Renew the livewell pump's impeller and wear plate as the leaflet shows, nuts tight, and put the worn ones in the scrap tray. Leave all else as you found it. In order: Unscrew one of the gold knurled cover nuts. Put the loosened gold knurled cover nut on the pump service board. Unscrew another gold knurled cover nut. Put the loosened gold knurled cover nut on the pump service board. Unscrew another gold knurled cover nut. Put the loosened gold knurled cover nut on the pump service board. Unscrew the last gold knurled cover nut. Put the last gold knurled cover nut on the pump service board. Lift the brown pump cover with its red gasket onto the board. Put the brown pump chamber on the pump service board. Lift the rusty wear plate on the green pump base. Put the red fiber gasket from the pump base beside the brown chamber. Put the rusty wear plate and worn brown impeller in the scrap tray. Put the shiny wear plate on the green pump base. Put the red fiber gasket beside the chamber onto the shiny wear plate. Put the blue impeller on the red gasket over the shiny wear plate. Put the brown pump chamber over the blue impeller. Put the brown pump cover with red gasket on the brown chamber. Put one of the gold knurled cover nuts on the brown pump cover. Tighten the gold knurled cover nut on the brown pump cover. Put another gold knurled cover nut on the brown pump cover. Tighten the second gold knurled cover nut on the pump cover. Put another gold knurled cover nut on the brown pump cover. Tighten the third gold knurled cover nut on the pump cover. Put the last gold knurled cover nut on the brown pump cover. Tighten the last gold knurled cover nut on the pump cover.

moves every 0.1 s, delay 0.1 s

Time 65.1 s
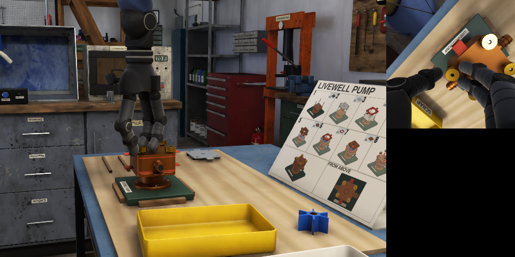C509 R471550492500600500547500588027t500474676i515524678m485524678e526415411

hold
Ri500494500
Rt500505500i500495500m500495500
Rt500501500i500499499m500499500
Rt500503499i500497498m500498499
hold
R499499500500497500500t500504499i500496499m500496499
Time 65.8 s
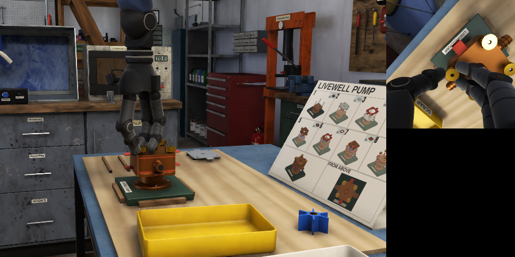C509 R471550492500600500547500588015t500480676i515517678m485519678e526415411

R499498500500480500500t500504499
R499498500500462500500e498497499
R499499500500454500500
R499499501500452499500t500504498m500497499e498496499
R499499501500452499500
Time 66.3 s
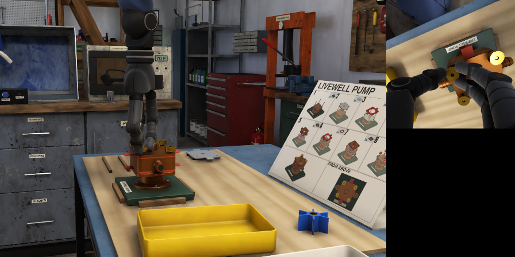C509 R471550492500600500492500600013t500481676i515516678m485517678e525413411

R499499501499452500500e499496499
R500499501499452500500
R499499501500452500500e498495499
R499499501500452500500
R499498501500452499500
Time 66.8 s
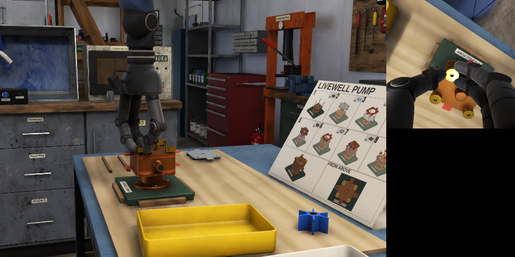C509 R472550492500600500416500555013t500481676i515515677m485517678e523411412

R499499501500453499500e497496500
R499499501499453500500
R498498502499452500500e497495501
R498499502500452500500
R498499501500452500500e497496500
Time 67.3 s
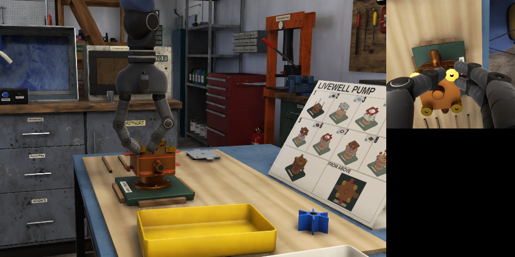C509 R472550492500600500405500468013t500481676i515515677m485517678e521408413

R498499501500452500500
R498499501500452499500e497495501
R498499501500452499500
R497499501500453500500e498496500
R498499501500453500500
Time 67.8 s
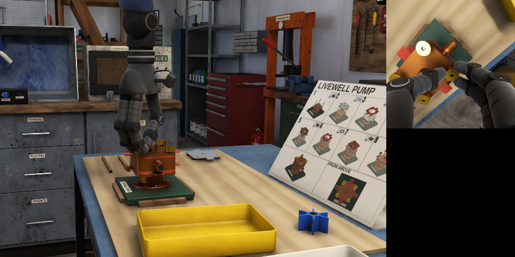C509 R472550493500600500467500406013t500481676i515515677m485517678e519404414

R498499501500452500500e497495500
R497499501500452500500
R497498500500453500500
R498499500500452500500e497496500
R498499500500452500500
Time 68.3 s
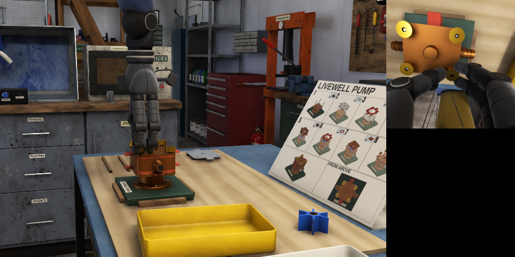C509 R471550493500600500553500416013t500481676i515515677m485517678e517401415

R497498500500452499500
R498498499500453499500e496495500
R498497499500452500500
R498497500499452500500e497494499
R498497500499452500500
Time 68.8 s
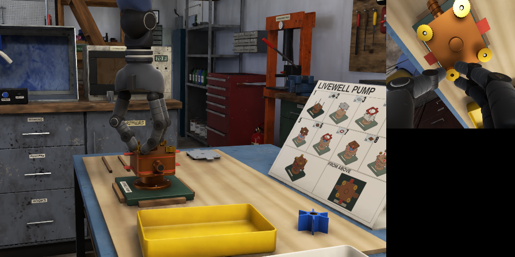C509 R471549493500600500600500491013t500481676i515516678m485517678e514398416

R498496500500452500500e495493498
R499495499500454500500e495492497
R499494499500469500500
R498493500500487500500
R499491500
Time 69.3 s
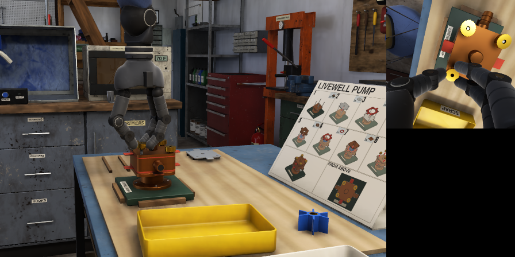C509 R471547492500600500580500560013t500481676i515516678m485517678e512394415

R499489501
R498492501
hold
Rt500504499i500499500m500496499
hold
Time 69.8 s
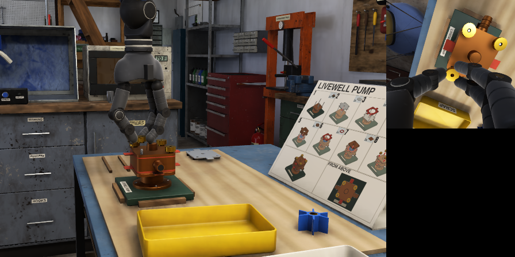C509 R471544492500600500580500561013t500481676i515516678m485517678e511392413

R499498500
R499495500t500503499
R499492501500502500500t500502500m500497499
R509490504500517500500
R523489509500535500500e504503489
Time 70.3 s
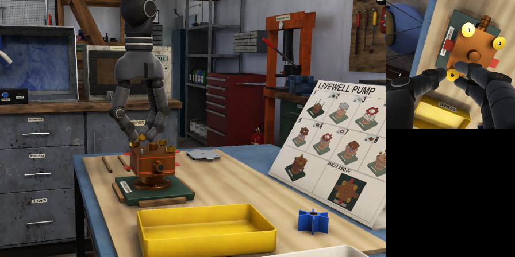C509 R471542492500600500582500557013t500481676i515516678m485518678e511392411

R538494513500546500500t500503499i500499500e508509491
R547500516500550500500e512516494
R550505518500552500500t500504498m500496498e515521498
R551507519500554499500i500498499e517524501
R550510518500555499500e518527503
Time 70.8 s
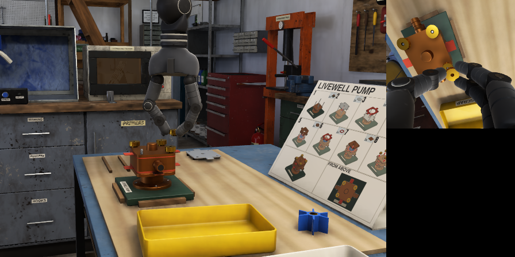C509 R494542501499600500596501471013t500482676i515516678m485517678e517400409

R549513517500556499500e518530505
R547516517500557498500e518532507
R546518517500556498500e518534508
R545522517500555498500e517536510
R544526516500554498500e516537512
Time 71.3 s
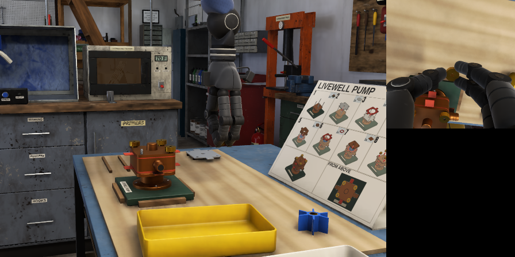C509 R521551511499600500521500402013t500482676i515516678m485517677e526417413

R538533514500551498500e517543512
R532538513501548498500e516545512
R520538508501539499500e513541509
R508533504500529499500
R500522502500516498500
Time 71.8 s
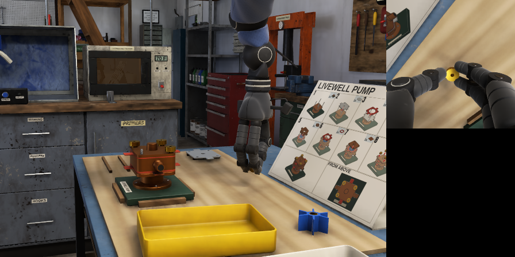C509 R539570517498600500439499421013t500482676i515516678m485517677e533438418

R498511501
R498504501501501499500i500499500m500497499
R499503501t500502499
R499502500
R499501500
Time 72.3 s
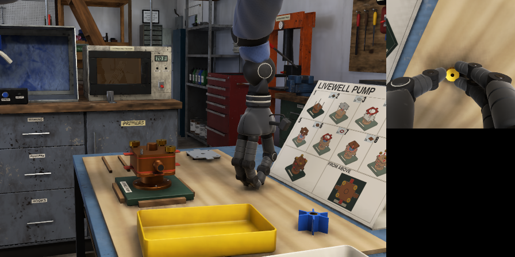C509 R539576518500600500431500427013t500481676i515516678m485517677e534441419

Rt500503499
R498499501
hold
hold
Rm500498500
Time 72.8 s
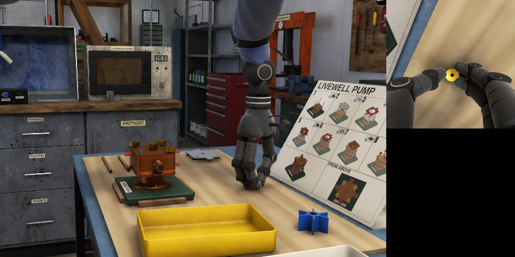C509 R539576518500600500432500427013t500481676i515516678m485517677e534441419

Rt500501500m500499500
Rt500499500i500501500m500501500
Rt500498500i500502500m500502500
R499498500t500497500i500504500m500503500
R499494500t500496500i500505500m500504500
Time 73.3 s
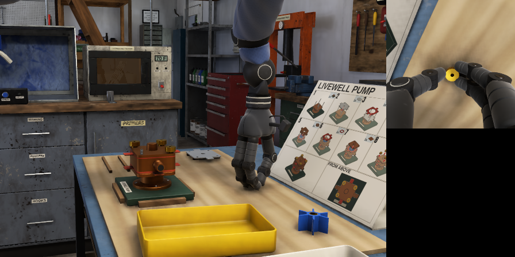C509 R539576518500600500432500427016t500479676i515517678m485519678e534441419

R498484500t500496500i500507500m500504500
R498476500m500503500
R499482501t500498500m500502500
R499493501
Rm500501500
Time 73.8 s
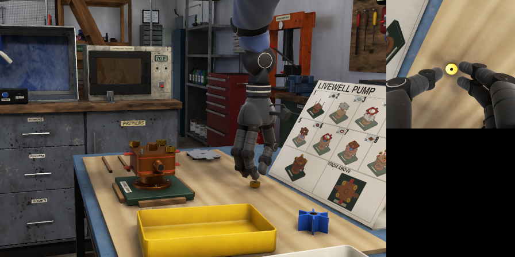C509 R538569518500600500432500427026t500475676i515524678m485524678e533437417

hold
R497497500500502500500
R488487499500517500500
R478476499500532500500e500496494
R469469499500538500500e499493494
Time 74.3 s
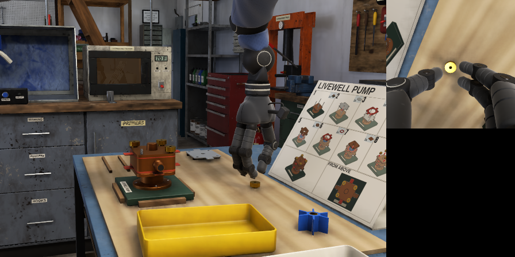C509 R536566517500600500420500440027t500474676i515524678m485524678e533436415

R464468499500539500500e499493494
R462471498500538500500
R461474499499538500500
R460477499499538501500
R460480499500538501500e499498502
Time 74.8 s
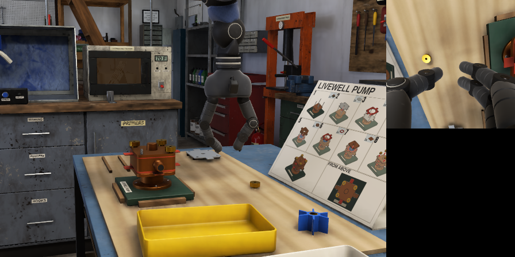C509 R516551516501600500400501509027t500474676i515524678m485524678e533433413

R460482498500538501500e498497503
R459484499500538501500e499499504
R459486499500537501500e499502507
R459488499500536501500e496494509
R459490498499536501500e492483511
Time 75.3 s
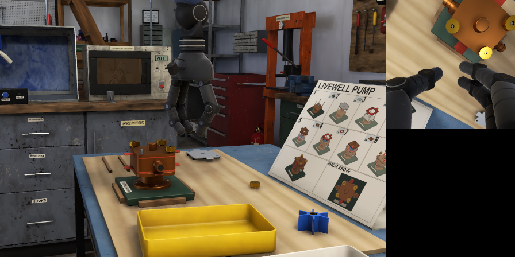C509 R495542514501600501430500572027t500474676i515524678m485524678e531430416

R459491498500535501500e492486512
R457493499500535501500e496497513
R456497498500535501500e498504515
R459501498500535501500e495497516
R467506499500537501500e492490515
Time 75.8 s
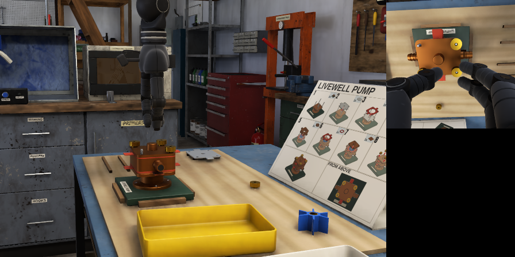C509 R472539512501600500490500599027t500474676i515524678m485524678e527424424

R476509499500533501500e495495511
R488510499500519501500e498499505
R496508500e499499501
Re500499499
hold
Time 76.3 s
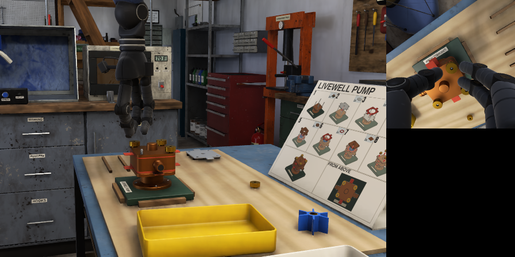C509 R464544511500600500528500596027t500474676i515524678m485524678e524421429

hold
hold
R498507501500512500500
R498515501500522500500
R499514501500516500500
